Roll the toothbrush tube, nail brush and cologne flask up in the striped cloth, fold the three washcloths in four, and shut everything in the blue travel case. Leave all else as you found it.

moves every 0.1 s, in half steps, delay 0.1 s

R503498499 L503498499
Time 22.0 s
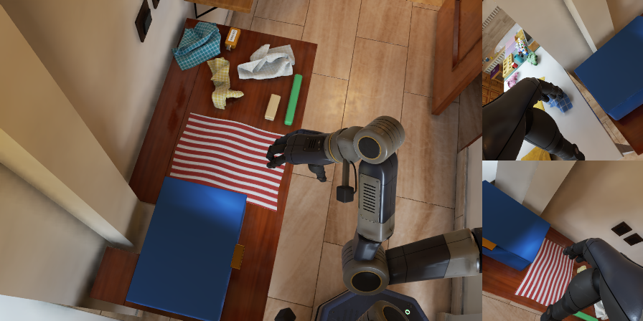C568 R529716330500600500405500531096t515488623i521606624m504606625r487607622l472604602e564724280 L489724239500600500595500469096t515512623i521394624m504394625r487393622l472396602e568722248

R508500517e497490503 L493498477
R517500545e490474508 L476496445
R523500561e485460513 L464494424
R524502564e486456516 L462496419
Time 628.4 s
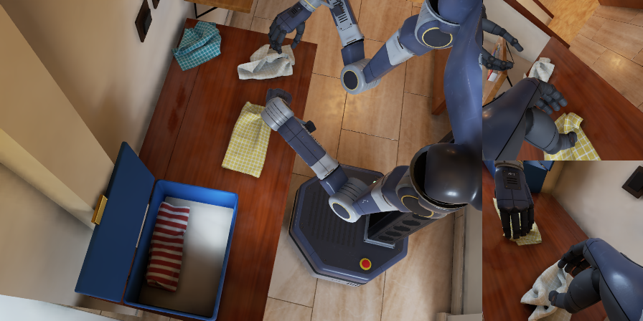C568 R535778458493597476412483455040t515519625i521574625m504574625r488575621l473577609e588767424 L527796408484599506464499407046t515483624i521423626m504423625r488422622l473421609e573769329

L502516501
L503516499
L503516499
L501514498
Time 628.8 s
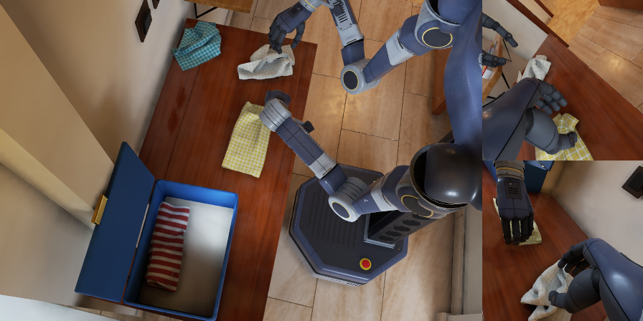C568 R535778458493597476412483455040t515519625i521574625m504574625r488575621l473577609e588767424 L527801409485599505464500407046t515484624i521422626m504423625r488422622l473421609e573768329

L502514496
hold
L501502498
hold
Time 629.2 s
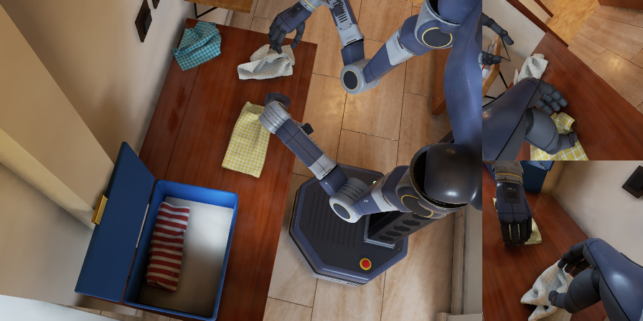C568 R535778458493597476412483455040t515519625i521574625m504574625r488575621l473577609e588767424 L527803409485599505464500407046t515484624i521422626m504423625r488422622l473421609e573769329

hold
L502498496t500495500i500506499m500504500r500504500l500504500
L501498494t500494500m500505500r500505500l500505500
L501498494i500506500m500505500r500505500
L500498496t500495500i500504500m500505500r500505500l500505500
L500498496t500496500i500504500m500505500r500505500l500505500
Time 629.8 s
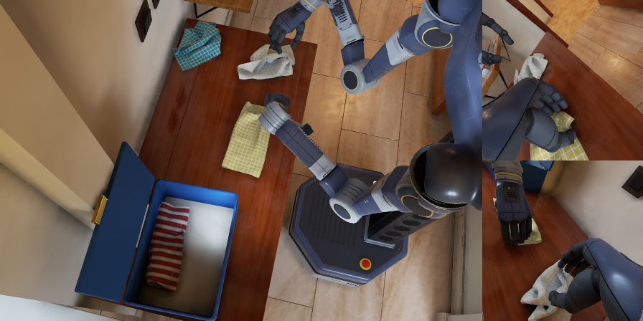C568 R535778458493597476412483455040t515519625i521574625m504574625r488575621l473577609e588767424 L527803408485599505464500407036t515478624i521428625m504427625r488427622l473425609e573769328

L500498496t500496500i500505500m500505500r500505500l500505500
L500500496t500496500i500505500m500505500r500505500l500505500
L500500496t500496500i500505500m500505500r500505500l500505500
L501500494t500495500i500505500m500505500r500505500l500505500
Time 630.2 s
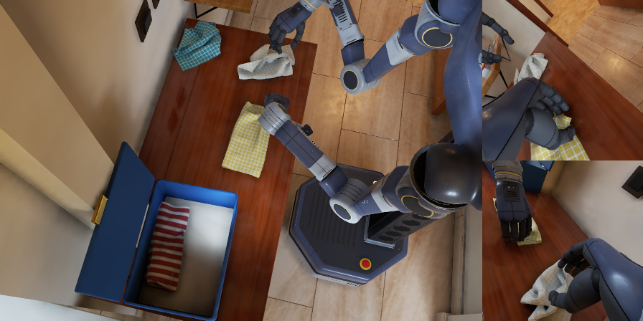C568 R535778458493597476412483455040t515519625i521574625m504574625r488575621l473577609e588767424 L527803408485599505464500407026t515474624i521434625m504433625r488433622l473431609e573769328

L501498494t500495500i500505500m500505500r500505500l500505500
L500498496t500495500i500505500m500505500r500505500l500505500
L500498496t500495500i500505500m500505500r500505500l500505500
L498498495t500495500i500505500m500505500r500505500l500505500
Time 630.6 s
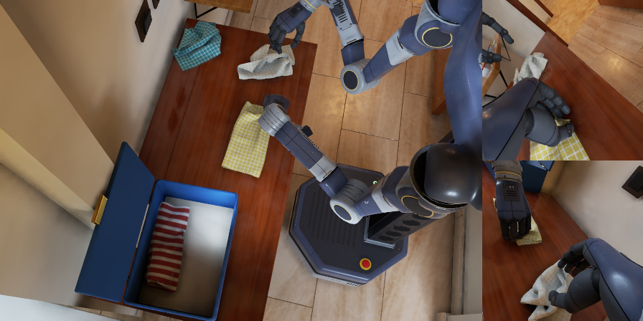C568 R535778458493597476412483455040t515519625i521574625m504574625r488575621l473577609e588767424 L526803407485599505464500407014t515468625i521440625m504439626r488439622l473437609e574769328

Lt500495500i500505500m500506500r500505500l500505500
L500500496t500495500i500506500m500506500r500505500l500505500
L501500494t500495500i500506500m500506500r500505500l500505500
Lt500495500i500506499m500506500r500505500l500505500
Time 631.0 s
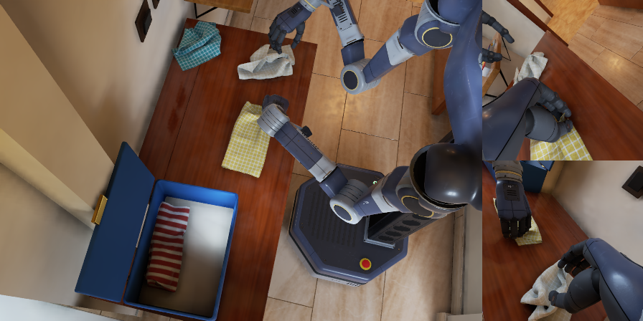C568 R535778458493597476412483455040t515519625i521574625m504574625r488575621l473577609e588767424 L526803406485599505464500407002t515463625i521446626m504446626r488445622l473443609e574769328

Lt500494500i500506499m500506500r500505500l500505500
Lt500493499m500504499r500505500l500505500
Lt500492499l500503500
Lt501485495i499507498m500506497
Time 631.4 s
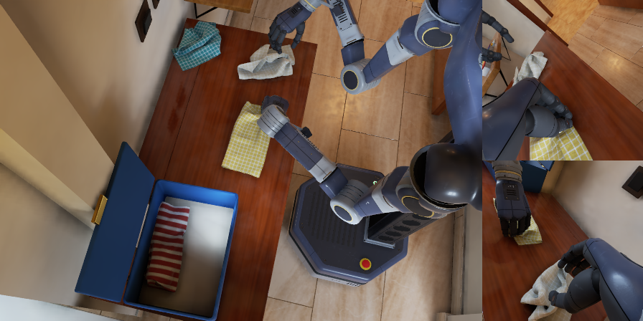C568 R535778458493597476412483455040t515519625i521574625m504574625r488575621l473577609e588767424 L526803406485599505464500407000t515461626i521450625m504451627r488451622l472450609e574769328

Lt502474489i498513495m501509496
Lt504463483i497519491m501511494
hold
Li499521490
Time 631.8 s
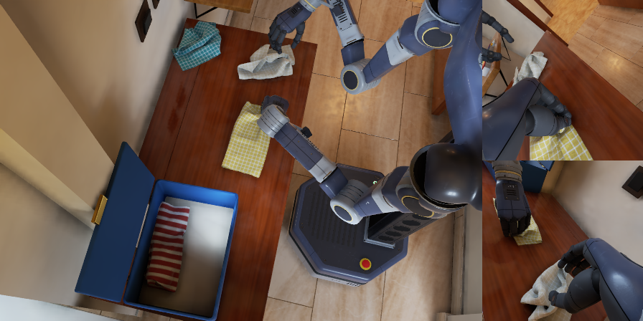C568 R535778458493597476412483455040t515519625i521574625m504574625r488575621l473577609e588767424 L526803406485599505464500407000t515457625i520449626m503452626r488453622l472451609e574769328

hold
hold
L496490500500496500500
L491480500499492497500e496496514
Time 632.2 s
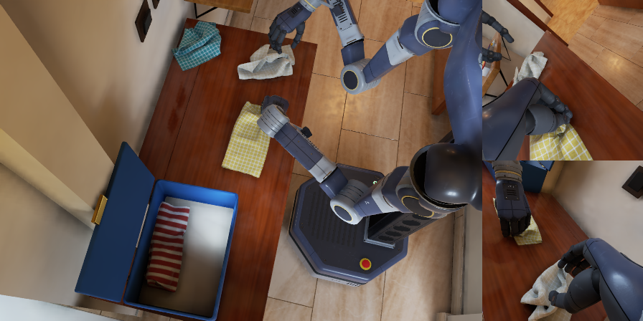C568 R535778458493597476412483455040t515519625i521574625m504574625r488575621l473577609e588767424 L526803406485599505464500407000t514453624i522448626m502453626r488453622l472451609e574769328

L490474502499490497500
L489474504501490498500
L482472501499490497500
L474468499500488496500
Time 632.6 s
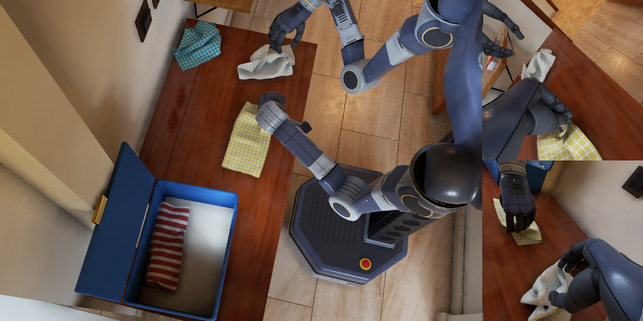C568 R535778458493597476412483455040t515519625i521574625m504574625r488575621l473577609e588767424 L523798407486599504471500404000t514453624i522448626m502453626r488453622l472451609e573768330

L471466500500486496500
L476466500499488497500
L487478499499492497500
L496492498
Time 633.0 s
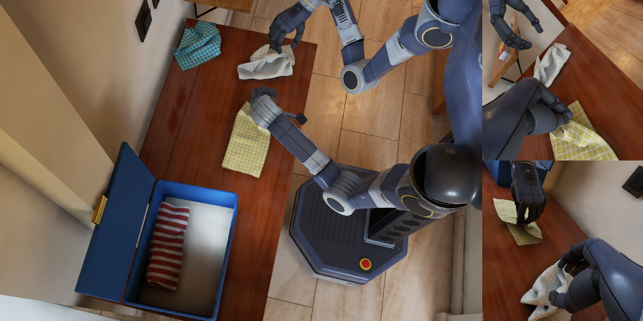C568 R535778458493597476412483455040t515519625i521574625m504574625r488575621l473577609e588767424 L518791407489599502480500402000t514453624i522448626m502453626r488453622l472451609e568766333

hold
hold
hold
L490488502500494500500
L478478505499488497500
